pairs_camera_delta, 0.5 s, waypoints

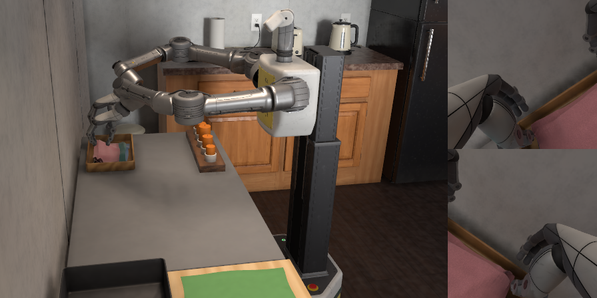R -526 -102 2198, -17 93 34, -96 -8 -26, 35, tips 14 25 134, 25 76 135, 7 76 135, -11 77 131. L -484 -30 2020, -18 92 34, 96 9 26, 33, tips 14 -26 134, 25 -75 135, 7 -75 136, -11 -76 131. Base. Camera 853, 3 -93 -38

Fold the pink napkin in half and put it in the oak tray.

R: position x=+3 y=+10 z=+3 rotation rx=+0.6 ry=+0.7 rz=-1.8 grip=+21 thumb thumb_x=-2 thumb_y=-10 thumb_z=+0 index index_x=+0 index_y=+11 index_z=+0 middle middle_x=+0 middle_y=+11 middle_z=+0 ring ring_x=+0 ring_y=+11 ring_z=+0 | L: position x=+4 y=+10 z=+4 rotation rx=+0.3 ry=+0.9 rz=-2.1 grip=+24 thumb thumb_x=-1 thumb_y=+12 thumb_z=+0 index index_x=+0 index_y=-12 index_z=+0 middle middle_x=+0 middle_y=-12 middle_z=+0 ring ring_x=+0 ring_y=-11 ring_z=+0 | base forward=+0 left=+0 turn_left=+0.0
